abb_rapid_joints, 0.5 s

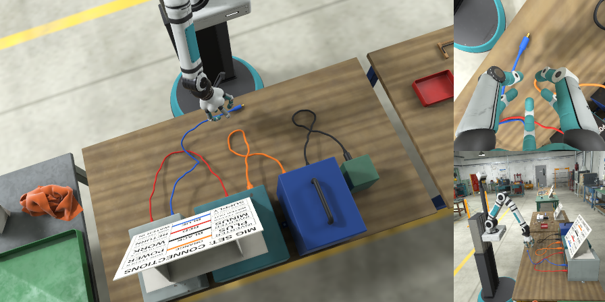R joints 13 27 126 33 29 -30, 485 -28 129, 9 25 -96, 97 -22 3, 46, tips 0 -31 146, 29 -10 146, 18 25 147, -18 25 147, -30 -10 147. Torso joints 771. Base. Camera 1150 -77 1490, -34 1 -94, 30 95 -10
MoveAbsJ [13.0,26.9,126.3,33.5,29.1,-30.0], vmax, fine, tool0;
g_MoveTo 45.5;
Set_thumb [0.0,-30.8,146.5];
Set_index [29.1,-9.7,146.5];
Set_middle [18.0,24.9,146.5];
Set_ring [-17.9,25.0,146.6];
Set_little [-29.5,-9.8,146.8];
Set_torso [771.3];
Set_base [0.0,0.0,0.0];

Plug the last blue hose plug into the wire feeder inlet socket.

MoveAbsJ [2.3,30.5,127.9,18.5,25.4,-18.3], vmax, fine, tool0;
Set_thumb [0.0,-31.1,146.5];
Set_index [29.2,-9.8,146.4];
Set_middle [17.9,25.0,146.5];
Set_ring [-18.6,24.8,146.6];
Set_little [-29.6,-9.9,146.8];
